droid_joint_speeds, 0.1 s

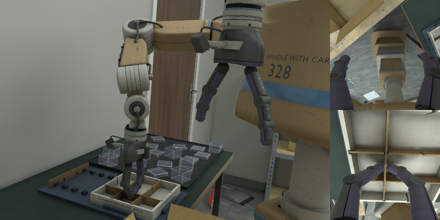R joints 88 41 -122 106 -57 -11 -61, 333 -301 41, 0 1 -100, -84 -55 0, 4, tips 0 -10 146, 0 11 146. L joints 123 -3 -101 91 -77 32 -86, 345 39 314, 0 0 -100, 0 -100 0, 126, tips 0 75 146, 0 -74 147. Torso joints 562. Base. Camera 704 392 422, -54 -82 -19, -84 53 8

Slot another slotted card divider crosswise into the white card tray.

[0.19, 0.12, 0.07, 0.15, -0.18, 0.12, 0.17, 0.88, 0.000, 0.000, 0.000, 0.000, 0.000, 0.000, 0.00, 0.00, 0.00, 0.00, 0.00, 0.00, 0.00, 0.00, 0.000, 0.000, 0.000, 0.000, 0.000, 0.000, 0.000, 0.000, 0.000, 0.00]
